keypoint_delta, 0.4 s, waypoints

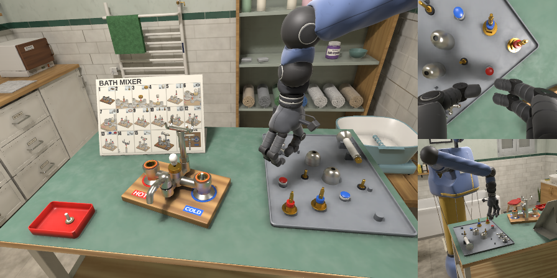R 195 452 582, -1 100 1, -81 0 -59, 22, tips 0 -23 159, 15 22 161, -15 21 160. Base. Camera 552, -3 54 84, 100 6 0

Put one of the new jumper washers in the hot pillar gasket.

R580545515497500497505500502t500500500i500500500m500500500 B500500500
